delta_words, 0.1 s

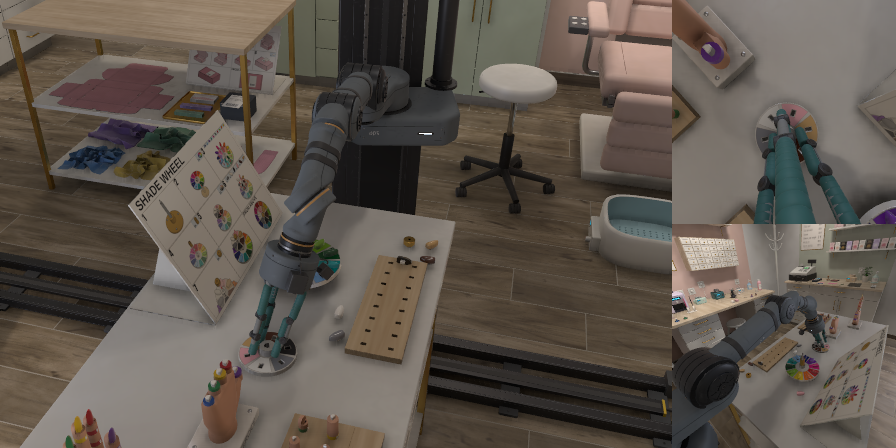R -127 952 976, -30 91 -30, -94 -21 28, 35. Base. Camera 985, 1 57 82, 100 -1 0

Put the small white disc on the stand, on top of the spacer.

R right 1 up 9 away 6 cw 1 close 35 B500500500
